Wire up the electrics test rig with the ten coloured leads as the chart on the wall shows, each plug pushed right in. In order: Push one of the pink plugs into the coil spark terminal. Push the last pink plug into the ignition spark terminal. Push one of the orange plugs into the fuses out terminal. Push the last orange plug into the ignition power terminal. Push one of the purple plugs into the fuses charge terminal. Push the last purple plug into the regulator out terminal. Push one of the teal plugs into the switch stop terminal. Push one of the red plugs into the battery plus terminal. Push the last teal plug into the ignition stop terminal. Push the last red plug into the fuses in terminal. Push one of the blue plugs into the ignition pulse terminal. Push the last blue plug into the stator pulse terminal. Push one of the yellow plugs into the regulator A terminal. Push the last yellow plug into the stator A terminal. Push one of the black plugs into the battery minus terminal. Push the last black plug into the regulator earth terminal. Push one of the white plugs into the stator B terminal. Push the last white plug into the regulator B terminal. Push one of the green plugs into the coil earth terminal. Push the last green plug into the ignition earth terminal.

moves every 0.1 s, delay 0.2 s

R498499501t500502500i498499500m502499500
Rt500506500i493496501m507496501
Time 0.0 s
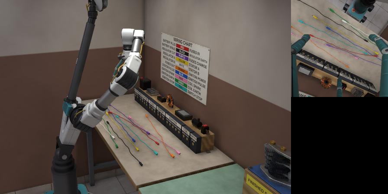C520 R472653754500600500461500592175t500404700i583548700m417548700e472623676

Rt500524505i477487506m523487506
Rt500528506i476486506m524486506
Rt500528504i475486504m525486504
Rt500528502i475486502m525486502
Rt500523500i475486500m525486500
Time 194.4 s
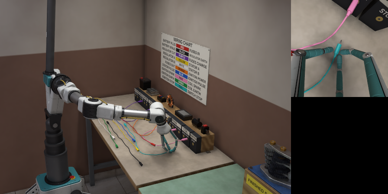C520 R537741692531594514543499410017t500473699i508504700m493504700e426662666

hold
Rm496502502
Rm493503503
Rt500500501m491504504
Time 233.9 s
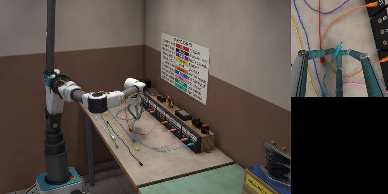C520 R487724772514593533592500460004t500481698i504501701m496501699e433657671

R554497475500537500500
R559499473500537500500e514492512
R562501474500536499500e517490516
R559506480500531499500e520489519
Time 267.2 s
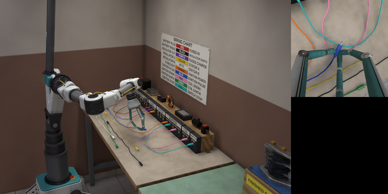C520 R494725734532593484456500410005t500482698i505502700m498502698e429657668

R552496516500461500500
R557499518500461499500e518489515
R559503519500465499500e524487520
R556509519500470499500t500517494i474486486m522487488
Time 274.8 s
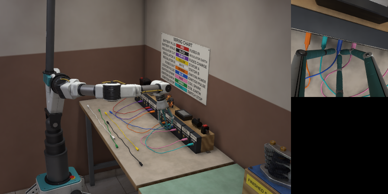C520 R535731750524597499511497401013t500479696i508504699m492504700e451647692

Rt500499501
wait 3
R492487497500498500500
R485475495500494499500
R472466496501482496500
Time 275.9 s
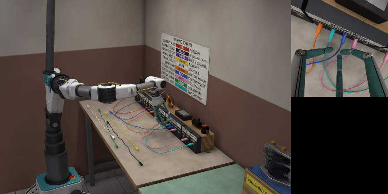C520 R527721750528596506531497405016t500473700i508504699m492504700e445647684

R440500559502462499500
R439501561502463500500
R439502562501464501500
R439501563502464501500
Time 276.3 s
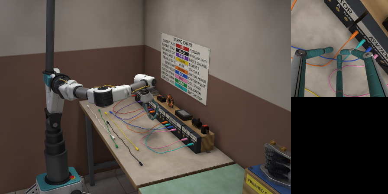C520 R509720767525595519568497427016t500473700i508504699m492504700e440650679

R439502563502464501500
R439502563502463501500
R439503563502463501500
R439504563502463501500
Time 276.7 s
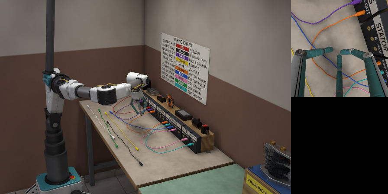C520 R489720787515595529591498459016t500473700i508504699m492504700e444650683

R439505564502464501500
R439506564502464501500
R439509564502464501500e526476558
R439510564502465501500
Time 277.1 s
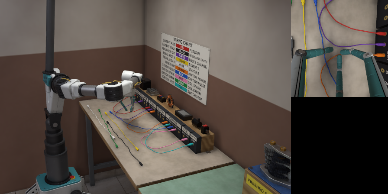C520 R469722808501594533600499499016t500473700i508504699m492504700e453649695

R442511561501466501500
R450510552501471501500
R460509540501477501500e513504546
R475505525501486501500
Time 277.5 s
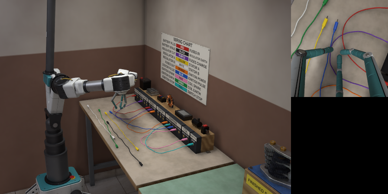C520 R449726828487594532593500537016t500473700i508504699m492504700e461642715

hold
hold
hold
hold
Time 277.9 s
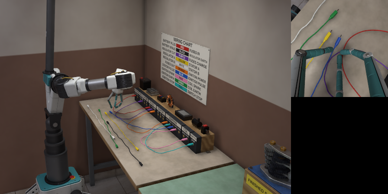C520 R441728837481594530586500552016t500473700i508504699m492504700e465643728

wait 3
R499500500
hold
hold
R494508506
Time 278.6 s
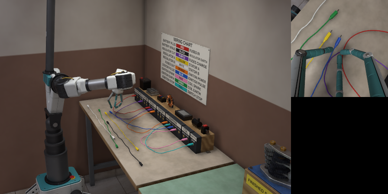C520 R441728836481593530585500552016t500473700i508504699m492504700e465643728

R489518512501500499500
R485528517
R484532518
R488531513
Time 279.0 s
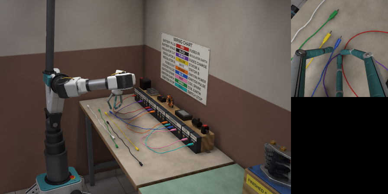C520 R439731838482593531586500552016t500474700i508504699m492504700e465644730

R492525507e503511511
R496516502
hold
Rm497501501
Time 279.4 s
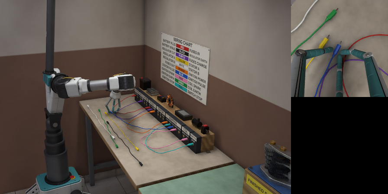C520 R436741842482593531586500552016t500473700i508504699m493504699e467648736

Rt500499500m494502502
Rm493502503
Rt500498501m492502503
Rt500504500i496498500m502498501
hold
Rt500505500i496498500
Rt500504500i495498500m502498501
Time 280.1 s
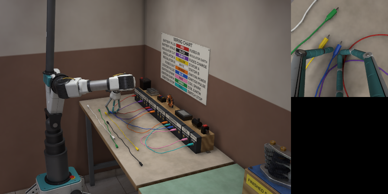C520 R436741842482593531586499552014t500474699i507504699m495504698e467648737

Rt500504500
Rt500505500
Rt500504499i490496496m505497498
R499503501t500514495i478489489m517490491
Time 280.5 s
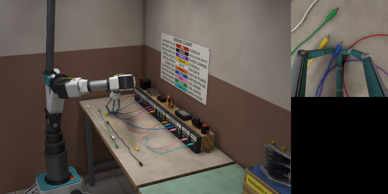C520 R436741842482593531586500552009t500478699i507502701m497502699e467648737

R499497501t500523491i467483481m528484483
R499485500500501500500t500525491i465482480m531482482
R502472497500505500500
R507463492500513500500t500515495i474487486m522487488
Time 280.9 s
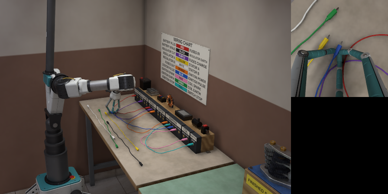C520 R436741842482593531586500552005t500481698i505501700m498501698e467648737

R513465486500522500500i474487487m521487489e492477472
R518474481500530500500e490476470
R521482478500535500500
R522486477500538500500
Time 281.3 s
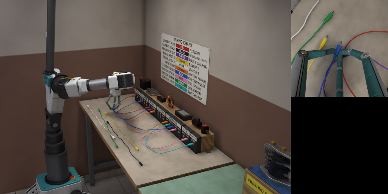C520 R438732841485593533591500542005t500481698i505501700m498501698e466643732

R522488476500539500500t500518494i471485485m524486487
R523488477499539500500t500520493i468484482m527484484
R525488476499539500500t500523492i465482480m530482482e490485480
R528488473499539500500e489485479
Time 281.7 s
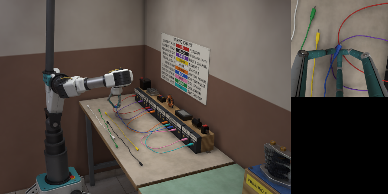C520 R446727833499593536600500503005t500481698i505501700m498501698e462636723

R536490469500538499500e488489474
R544492462500536499500e487496468
R551494458500533499500e487503465
R556497455499528500500t500515495i474487486m521487488e487509460
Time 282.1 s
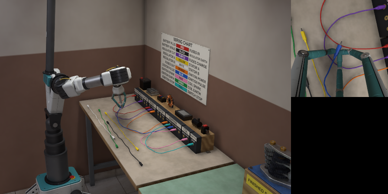C520 R457724825514593533592500461004t500482698i505501700m499501698e459632716

R558499454499524500500i474487487m521488489e487513461
R559500453499522500500e487514464
R559500453499521499500e488515469
R559500454499521499500e490519472
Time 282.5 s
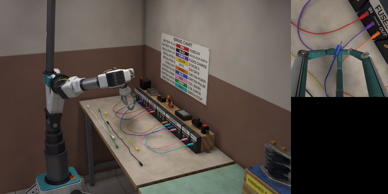C520 R475723810524593527574500433005t500481698i505501700m498501698e454633705

R560500454500521499500e492522477
R560500454500521500500
R558503458500520500500
R554508467499517499500
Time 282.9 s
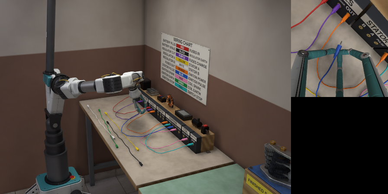C520 R495723795530593520556500417005t500481698i505501700m498501698e451639696

R546514479499512499500
R536519492499507499500
R523517500
R512511504
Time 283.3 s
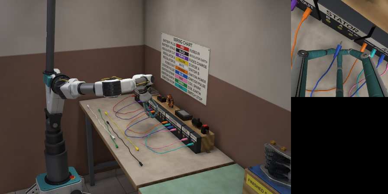C520 R513726782533594514539500408005t500481698i505501700m498501698e451642694

R504504503
hold
hold
hold
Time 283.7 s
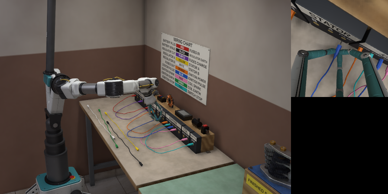C520 R520731782533594512536499407005t500481698i505501700m498501698e453644697

R501498502501502499500t500518494i471485484m524485486
R503498504501503500500t500519494i470485484m525485486
R507498505
R509498506
R510499506
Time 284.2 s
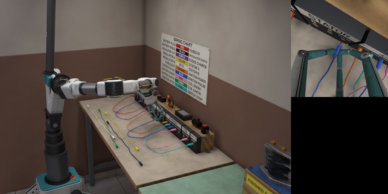C520 R520730782534593512535500406004t500481698i505501700m499501698e453644697

R510499506501500499500
R505500503502500495500t500520493i468483482m527484484
R499502500503500492500t500523491i465481479m531482481e494502490
R497501499503500492500t500526490i462480477m535480479
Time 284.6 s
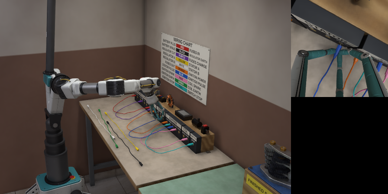C520 R523731784533593512534500406004t500482698i505501700m498501698e455644700

Rt500528489i461479475m536479477
Rm536479477
hold
R499499500t500527490
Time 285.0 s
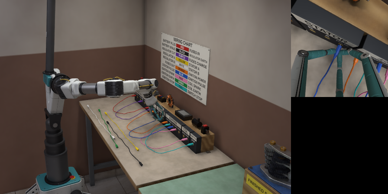C520 R524731784540590515534500406004t500482697i504501700m498502698e453644697

hold
Rt500492500i503503499m494503501
Rt500489500
Rt500489500i503503500
Rt500495501m498501501
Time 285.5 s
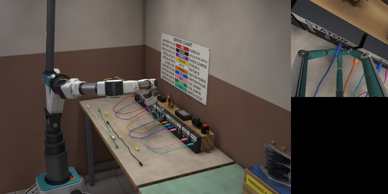C520 R524731784540590515534500406005t500481697i505501700m497502698e453644697

Rt500501501
Rt500503502
hold
hold
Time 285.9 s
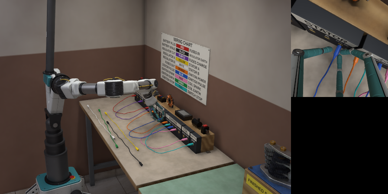C520 R524731784540590515534500406018t500472698i508504700m492504700e453644697

hold
hold
R495498501497507505500t500505500i495497500m505497500
R492498502494514511500
R489497504493519515500t500505500i495497500
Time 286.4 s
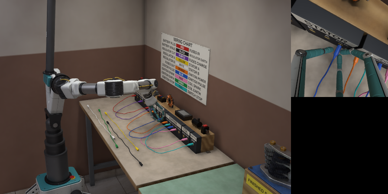C520 R524731784540590515534500406016t500474699i508504700m493504700e453644697

R489497504493520516500t500505500
R491497502495515512500t500505500i497499499
Rt500505500
Rt500504498i489494495m509495496
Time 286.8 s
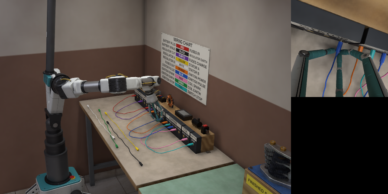C520 R520731784527596502515497401008t500481700i506503701m495502700e457641705

Rt500509496i482490492m516491493
Rt500506498i486493495m513493495
Rt500507498i484493494m515493494
Rt500509497i482492492m517492493
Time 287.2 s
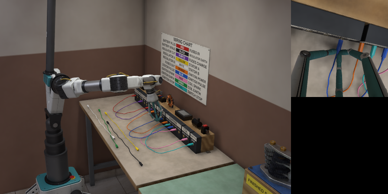C520 R519731784524597499510496401003t500485698i504501700m496500700e458641709

Rt500510497i481491491m518492492
R499497500
R500496500
R503496501
R506496502
R509497504t500510497i480491491m519491492
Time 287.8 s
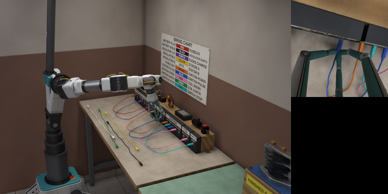C520 R519731784524597499511496401002t500485698i504500700m496500700e458641709

R512497505t500512496i479489490m521490490
R513498506t500513496i477488489m524488489
R512498506t500514495i477487488m525487488
R504498502
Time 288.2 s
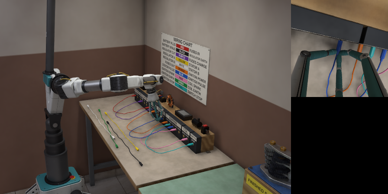C520 R521731784523597499511496401002t500486698i503501700m495501701e459641710

R497498499
R496498498t500512496e496498493
Re497497495
hold
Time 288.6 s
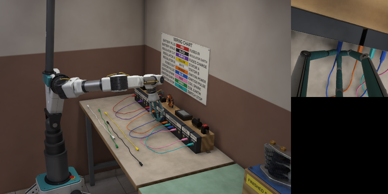C520 R521731784523597498511496401001t500487697i502502700m495502701e459641711

hold
hold
hold
Rt500495499i504503499m497503499
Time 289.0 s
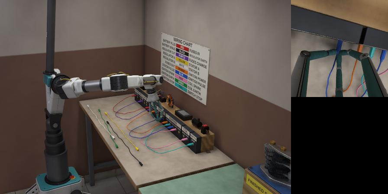C520 R521731784524597499511496401001t500486698i503501700m496501701e459640710

Rt500496499
Rt500496499m497503499
Rt500493500
Rt500494501i501501500
Rt500497501
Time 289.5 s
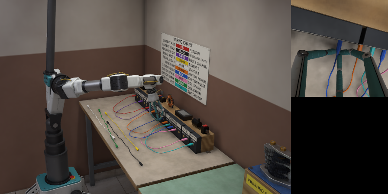C520 R521731784524597499511496401009t500482697i507504699m493504700e459640710

hold
Rt500499501
Rt500498501
Rt500497501
Rt500498501
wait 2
R492487497500498499500
